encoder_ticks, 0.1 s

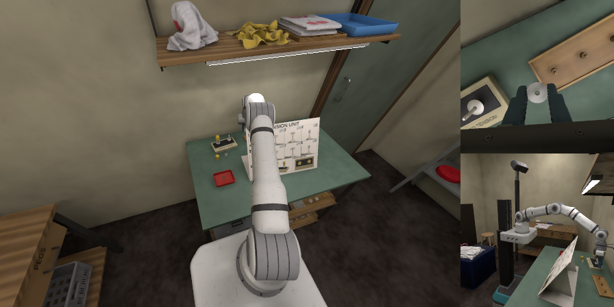R joints 18 68 51 0 54 0, 779 -235 96, 12 -4 -99, -31 -95 0, 26. Torso joints 579. Base. Head -18 48. Camera -2 125 809, 64 -21 -74, -31 -95 0
2253,2823,2625,2046,2660,2049,26,579,0,0,2048,1845,2593

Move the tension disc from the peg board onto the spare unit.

2213,2787,2680,2047,2647,2049,0,579,0,0,2048,1845,2593
